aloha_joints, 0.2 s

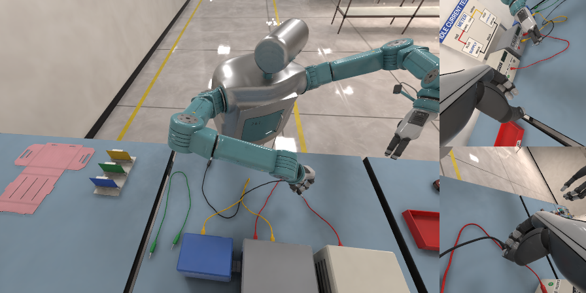R joints 134 32 -115 98 135 -46 -51, 530 -54 920, 13 1 -99, -10 100 0, 7, tips 15 35 124, 21 57 125, 4 57 125. L joints -29 126 64 95 125 -63 -28, 562 240 1041, 11 6 -99, -48 88 0, 28, tips 15 -25 124, 21 -68 126, 4 -69 125. Torso joints 154. Base. Camera 762 -401 1556, -61 18 -77, 33 94 -4
[-0.511, 2.193, 1.121, 1.659, 2.189, -1.102, -0.494, 0.29, 0.015, -0.025, 0.124, 0.021, -0.068, 0.126, 0.004, -0.069, 0.125, 2.335, 0.561, -2.007, 1.714, 2.352, -0.807, -0.885, 0.08, 0.015, 0.035, 0.124, 0.021, 0.057, 0.125, 0.004, 0.057, 0.125, 0.154, 0.000, 0.000, 0.000]

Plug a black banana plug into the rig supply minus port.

[-0.515, 2.194, 1.120, 1.657, 2.189, -1.099, -0.497, 0.30, 0.016, -0.025, 0.124, 0.021, -0.068, 0.126, 0.004, -0.069, 0.125, 2.366, 0.439, -2.116, 1.603, 2.296, -0.653, -0.633, 0.00, 0.018, 0.055, 0.116, 0.020, 0.044, 0.120, 0.004, 0.051, 0.122, 0.154, 0.000, 0.000, 0.000]
